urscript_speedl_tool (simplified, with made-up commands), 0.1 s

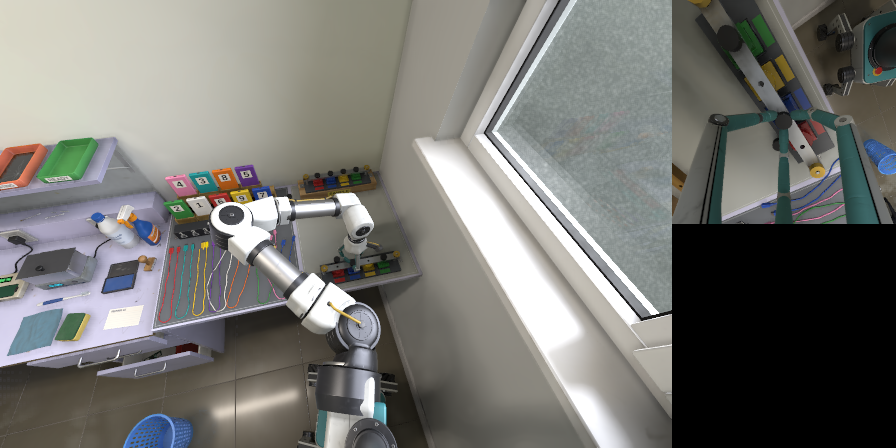R 70 933 436, 0 100 0, -76 0 -65, 22, tips 0 -18 199, 15 9 199, -15 8 199. Base. Head -84 56. Camera 998, 0 83 55, 100 0 0

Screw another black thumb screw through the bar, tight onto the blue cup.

speedl(in_tool([0.000, 0.000, 0.000, -0.01, 0.00, -1.13]), a=5)
rq_move(220)
set_thumb([0.000, 0.000, 0.000])
set_index([0.002, 0.011, 0.001])
set_middle([-0.004, 0.011, 0.000])
set_base([0.000, 0.000, 0.00])
set_head([0.00, 0.00])
